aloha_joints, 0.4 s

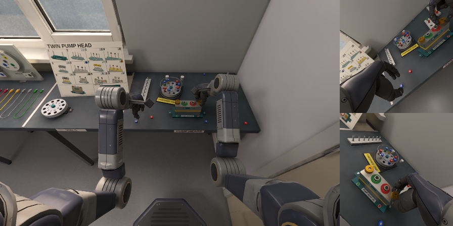R joints -7 36 7 83 4 -83 -12, 600 -155 101, -1 1 -100, 97 22 -1, 18, tips 14 30 124, 24 63 126, 6 64 126, -10 40 64, -21 39 59. L joints -14 25 8 108 -3 -97 -3, 503 141 133, -1 1 -100, -99 13 1, 31, tips 15 -24 124, 24 -70 125, 6 -70 125, -10 -40 66, -21 -39 59. Torso joints 582. Base. Head 0 52. Camera 109 0 636, 61 0 -79, 0 -100 0
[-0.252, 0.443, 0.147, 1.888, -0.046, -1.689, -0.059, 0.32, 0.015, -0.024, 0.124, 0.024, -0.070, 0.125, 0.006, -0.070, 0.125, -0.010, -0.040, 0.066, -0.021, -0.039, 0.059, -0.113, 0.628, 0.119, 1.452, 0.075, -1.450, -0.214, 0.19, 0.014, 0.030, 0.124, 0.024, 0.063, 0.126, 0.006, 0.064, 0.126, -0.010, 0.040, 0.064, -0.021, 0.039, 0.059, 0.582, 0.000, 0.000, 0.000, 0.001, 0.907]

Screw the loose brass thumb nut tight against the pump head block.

[-0.252, 0.443, 0.147, 1.888, -0.046, -1.688, -0.059, 0.32, 0.015, -0.024, 0.124, 0.024, -0.070, 0.126, 0.007, -0.070, 0.125, -0.010, -0.040, 0.066, -0.021, -0.039, 0.059, -0.317, 0.676, 0.104, 1.372, -0.516, -1.562, 0.686, 0.04, 0.017, 0.040, 0.122, 0.023, 0.057, 0.124, 0.005, 0.057, 0.123, -0.010, 0.040, 0.060, -0.020, 0.039, 0.054, 0.582, 0.000, 0.000, 0.000, 0.002, 0.907]
